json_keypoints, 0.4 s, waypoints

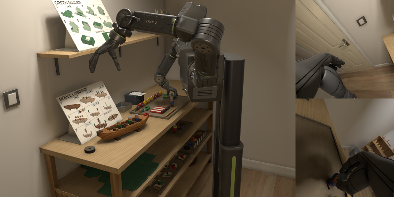R 117 -633 913, -1 0 -100, -98 -19 1, 16, tips 13 25 104, 20 54 105, 5 54 105, -8 34 53, -18 33 48. L 475 313 1354, 0 0 -100, -100 0 0, 81, tips 13 10 103, 18 -89 104, 3 -90 105, -11 -90 102, -24 -88 86. Base. Camera 347 1400 1574, -2 -95 -30, -100 4 -4
{"right": {"points": [117.4, -633.1, 1033.0, 134.5, -629.5, 912.9, 98.8, -636.3, 913.1], "thumb": [13.1, 24.6, 104.0], "index": [19.6, 53.5, 105.0], "middle": [4.9, 53.5, 105.0], "ring": [-8.0, 33.9, 53.0], "little": [-17.9, 32.9, 48.4]}, "left": {"points": [475.0, 312.5, 1473.9, 424.5, 312.5, 1354.0, 525.1, 312.6, 1353.8], "thumb": [12.7, 10.4, 103.3], "index": [17.7, -89.0, 104.3], "middle": [3.3, -89.5, 105.2], "ring": [-10.6, -90.1, 102.1], "little": [-23.6, -87.9, 85.7]}, "base": [0.0, 0.0, 0.000]}

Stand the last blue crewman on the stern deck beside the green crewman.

{"right": {"points": [120.5, -633.1, 1067.0, 132.6, -630.1, 947.2, 111.4, -634.9, 946.9], "thumb": [13.7, 30.1, 102.6], "index": [19.3, 50.6, 104.2], "middle": [4.9, 49.5, 104.2], "ring": [-7.9, 33.8, 50.1], "little": [-17.4, 32.9, 45.2]}, "left": {"points": [474.7, 312.5, 1474.0, 424.2, 312.4, 1354.1, 524.8, 312.5, 1353.9]}}
